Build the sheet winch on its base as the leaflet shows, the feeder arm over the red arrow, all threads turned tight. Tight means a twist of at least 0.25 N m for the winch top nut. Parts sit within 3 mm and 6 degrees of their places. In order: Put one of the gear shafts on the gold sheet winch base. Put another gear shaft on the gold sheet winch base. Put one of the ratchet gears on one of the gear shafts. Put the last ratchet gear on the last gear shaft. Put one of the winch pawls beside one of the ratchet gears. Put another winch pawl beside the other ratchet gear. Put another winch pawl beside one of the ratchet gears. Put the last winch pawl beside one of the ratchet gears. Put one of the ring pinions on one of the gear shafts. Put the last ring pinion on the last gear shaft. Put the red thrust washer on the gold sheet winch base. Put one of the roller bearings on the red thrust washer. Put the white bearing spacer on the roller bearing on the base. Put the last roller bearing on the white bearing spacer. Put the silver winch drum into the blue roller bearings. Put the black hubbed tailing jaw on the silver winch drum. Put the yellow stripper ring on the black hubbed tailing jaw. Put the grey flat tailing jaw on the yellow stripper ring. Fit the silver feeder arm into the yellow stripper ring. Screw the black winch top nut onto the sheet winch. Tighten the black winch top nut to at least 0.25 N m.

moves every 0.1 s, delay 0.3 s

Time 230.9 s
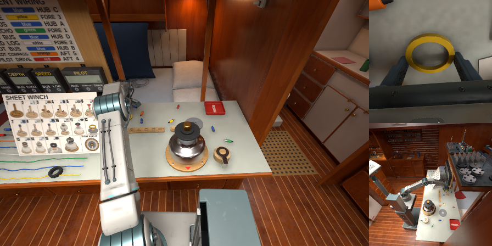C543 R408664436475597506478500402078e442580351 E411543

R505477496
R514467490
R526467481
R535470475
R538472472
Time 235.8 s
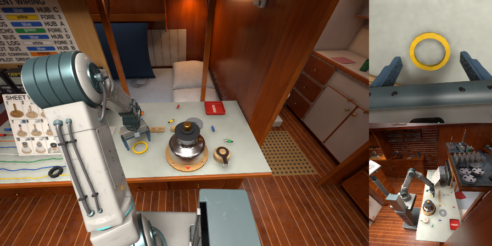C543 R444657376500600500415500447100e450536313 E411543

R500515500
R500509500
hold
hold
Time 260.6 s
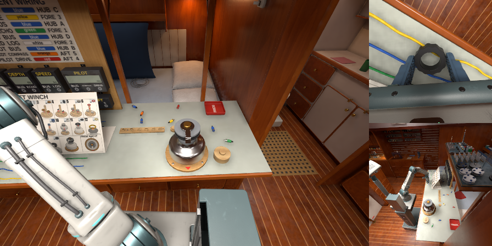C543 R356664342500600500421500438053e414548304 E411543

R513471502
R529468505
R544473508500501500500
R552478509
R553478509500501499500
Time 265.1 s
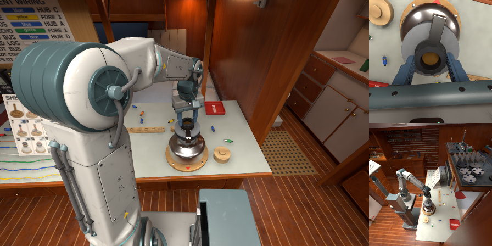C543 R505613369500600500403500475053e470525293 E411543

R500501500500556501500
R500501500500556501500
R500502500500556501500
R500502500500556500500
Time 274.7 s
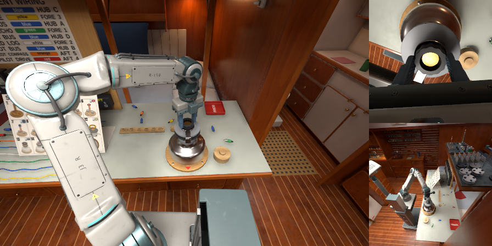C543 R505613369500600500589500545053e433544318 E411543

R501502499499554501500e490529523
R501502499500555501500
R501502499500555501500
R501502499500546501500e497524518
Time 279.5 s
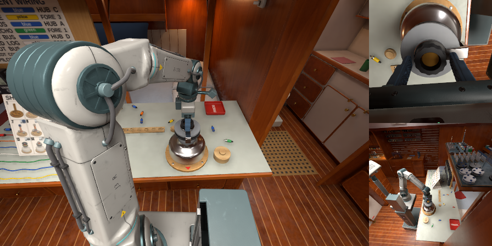C543 R505614369500600500503500400065e467526294 E411543

R500500500500500500460
R500500500500500500490
R500500500500501500490
R500500500500518500490
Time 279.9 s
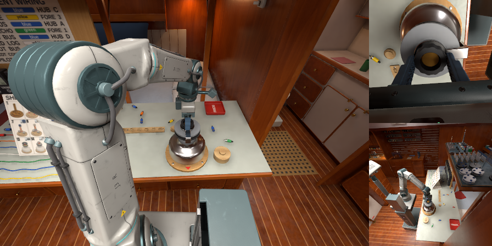C543 R505614369500600500502500400053e467526294 E411543

R500500500500539500500
R500500500500551500500
R500500500500554500500
R500500500500554500500
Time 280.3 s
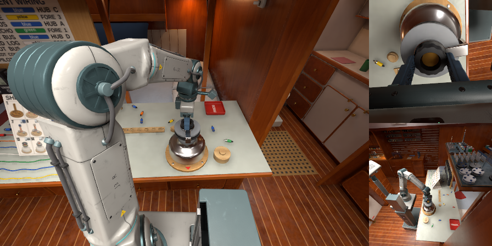C543 R505614369500600500485500401053e467526294 E411543

R500501500500554501500
R500501500500554501500e490502505
R500501500500554501500
R500501500500554501500
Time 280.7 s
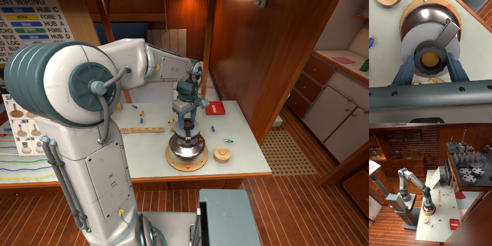C543 R505614369500600500420500440053e465526295 E411543

R500501500500555501500
R500501500500555501500
R500501500500554501500
R500501500500554501500e483506510
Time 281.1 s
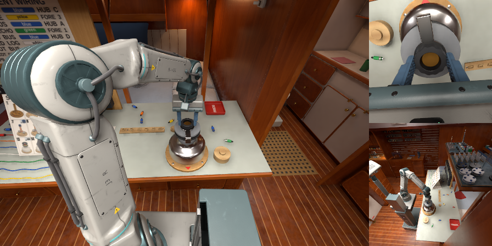C543 R505614369501600500401501513053e461527297 E411543

R500501500500555501500
R500502500500555501500
R500502500500554501500
R500502500500554501500e477512516
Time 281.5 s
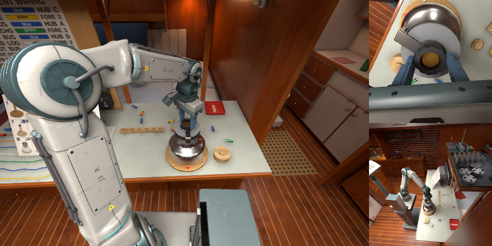C543 R505614369501600500440501580053e455529300 E411543

R500502500500554501500
R500502500500554500500
R500502500500554500500
R500502500500555500500e476522523
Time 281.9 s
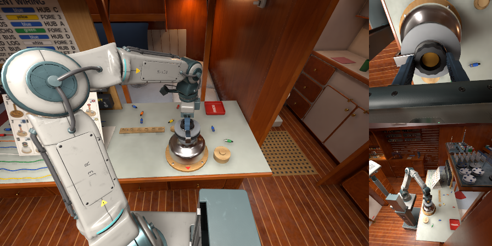C543 R505614369500600500514500599053e446533306 E411543

R501502500500555500500
R501502500500554500500
R501502500500554500500
R501502500499555501500e484529524
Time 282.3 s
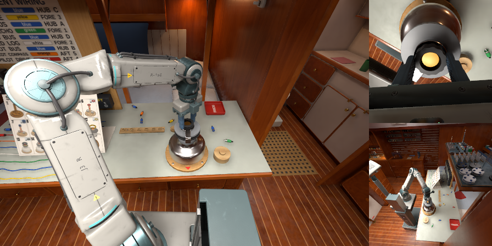C543 R505614369500600500580500560053e437541314 E411543

R501502499499555501500
R501502499499554501500
R501502499499554501500
R501502499499555501500e493528522
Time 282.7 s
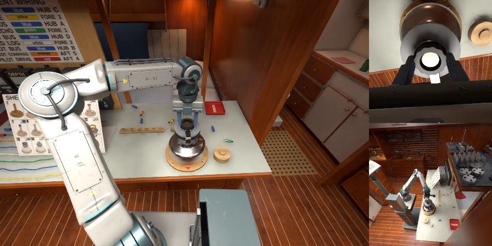C543 R505614369500600500599500486053e429551323 E411543

R501502499500553501500e494533524
R501502499500537501500
R501502499500516501500
hold
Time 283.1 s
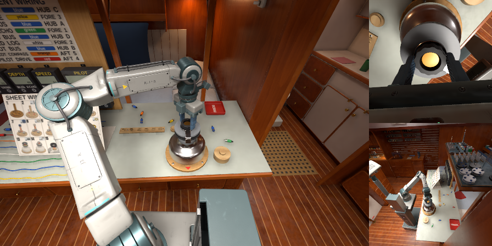C543 R504614369500600500560500420053e425562332 E411543

hold
R502502499500500500512
hold
hold
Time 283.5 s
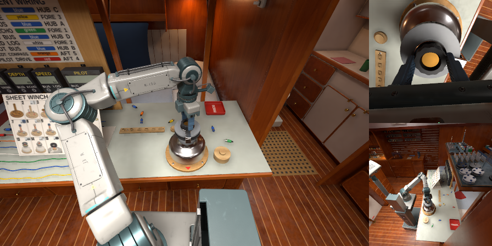C543 R505614369500600500540500408053e424568336 E411543

hold
R500500500500492501500e501499500
R500500500500472500500
R500500500500454500500
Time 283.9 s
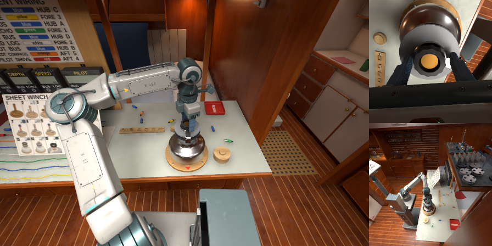C543 R505614369501600500540500408065e424569336 E411543

R499500499500447500500e505474482
R500500500500446500500
R500500501501446500500
R500499500501447500500e510474480
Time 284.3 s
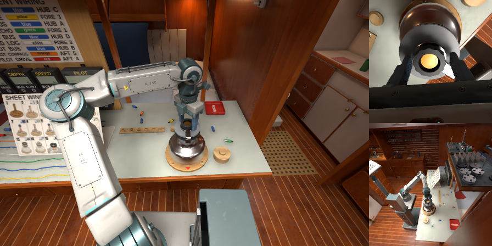C543 R505614369500600500576500435065e425564333 E411543

R500499499501447500500
R499500500500446499500
R499500500500446500500e515477480
R500499500500447500500
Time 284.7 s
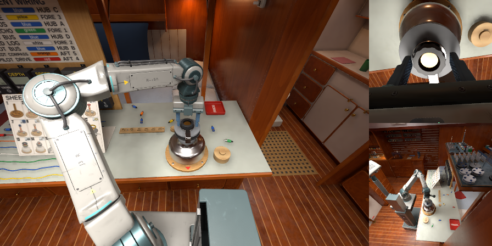C543 R505614369500600500600500507065e428553325 E411543

R500499501501447500500
R500499500501447500500
R500500499501447500500
R500500500500446500500
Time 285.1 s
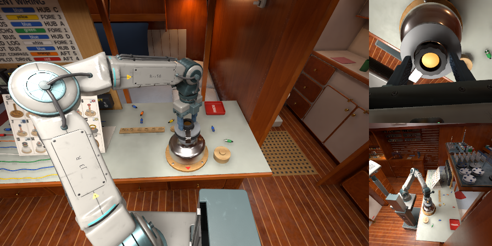C543 R505614369500600500566500575065e435543317 E411543

R500500500500446500500e521486484
R500499500501447499500
R499499500501447499500
R500499500500447500500
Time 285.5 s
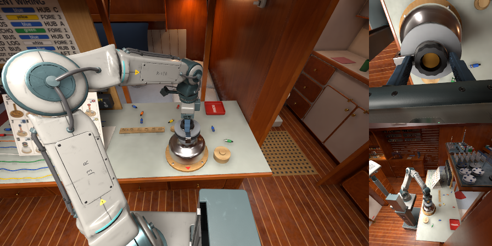C543 R505615369500600500494500600065e445534308 E411543

R500499500500447500500
R500500501500446500500
R500500500500446500500
R500500500500447500500
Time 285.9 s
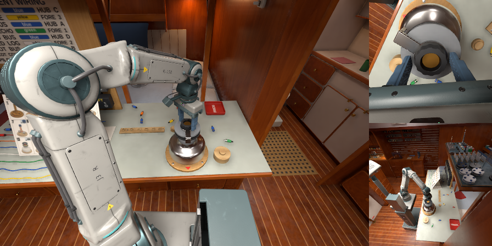C543 R505615369500600500426500568065e454530302 E411543

R500499500501447499500
R500499499501447499500
R500500499500447500500
R500500500500446500500
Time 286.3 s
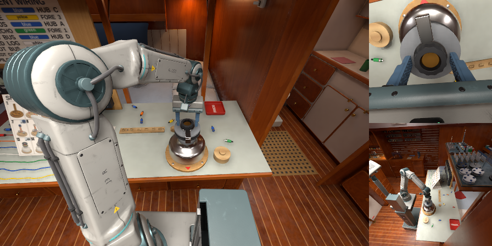C543 R505615369500600500400500496065e460528298 E411543

R500500501500446500500
R500499500500447499500
R500499500500447499500
R500500500500454500500
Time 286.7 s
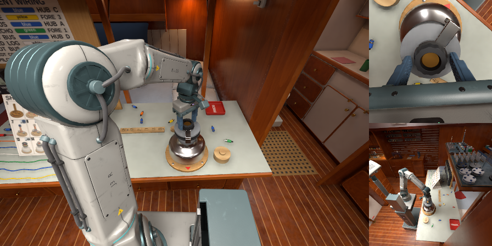C543 R505615369500600500432500427065e464526296 E411543

R500500500500474500500
hold
R499500500
hold
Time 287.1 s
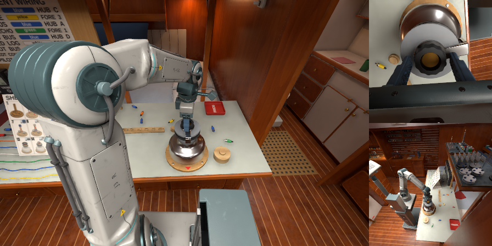C543 R505614369500600499494499400065e467526295 E411543

R500500500500500500460
R500500500500500500460
R500500500500500500460
R500500500500500500490
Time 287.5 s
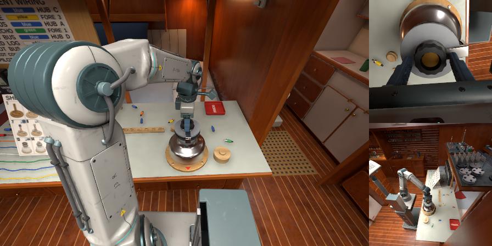C543 R505614369500600500496500400065e467526295 E411543

R500500500500508500490
R500500500500528500490
R500501500500545501500
R500501500500552501500
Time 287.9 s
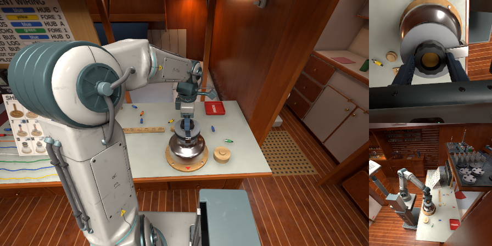C543 R505614369500600500495500400053e467526295 E411543

R500501500500553500500
R500501500500554500500e490502504
R500501500500554500500
R500501500500553501500
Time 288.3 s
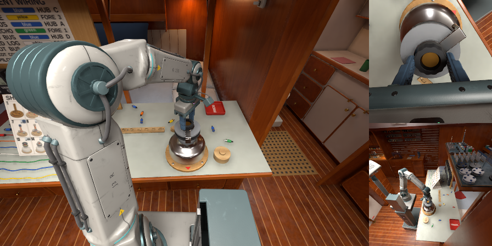C543 R505614369500600500437500422053e465526295 E411543

R500501500500553501500
R500501500500553501500
R500501500499554501500
R500501500500554501500e484506511
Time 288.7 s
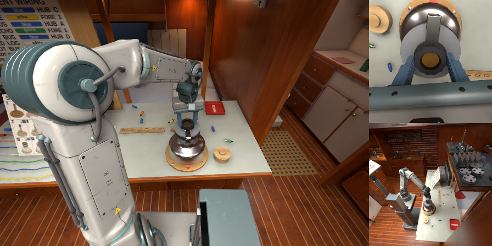C543 R505614369501600500401501488053e462527297 E411543

R500502500500553501500
R500502500500553501500
R500502500500554501500
R500502500500554501500
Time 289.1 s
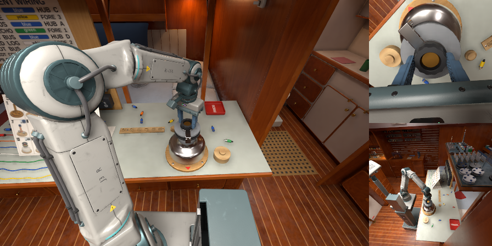C543 R505614369501600500421501561053e456529300 E411543

R500502500500553500500e476513517
R500502500500553500500
R500502500500553500500
R500502500500553500500
